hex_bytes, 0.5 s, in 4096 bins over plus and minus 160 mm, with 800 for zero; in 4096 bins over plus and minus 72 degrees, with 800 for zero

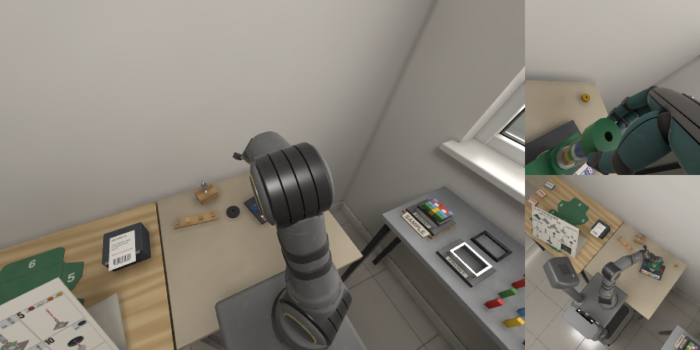R 27 566 530, -2 100 4, 53 -2 85, 33, tips 13 16 104, 18 62 105, 4 61 104. Base. Camera 749, 0 74 67, 100 0 0

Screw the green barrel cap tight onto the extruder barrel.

7FA7FE8087CF7D2E26C4C8008008008008008007F980780E800800800
